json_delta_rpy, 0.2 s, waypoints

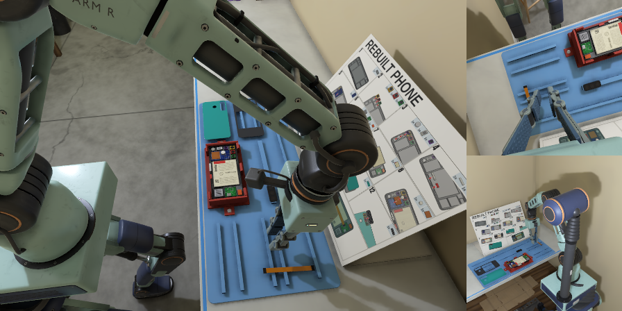R 461 -56 59, -19 1 -98, 4 100 1, 19. Camera 369 -263 578, 4 63 -78, 99 -11 -3

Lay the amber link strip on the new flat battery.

{"arm": {"position": {"x": 11.9, "y": -37.4, "z": -8.6}, "rotation": {"roll": -0.2, "pitch": 1.2, "yaw": -0.4}}}
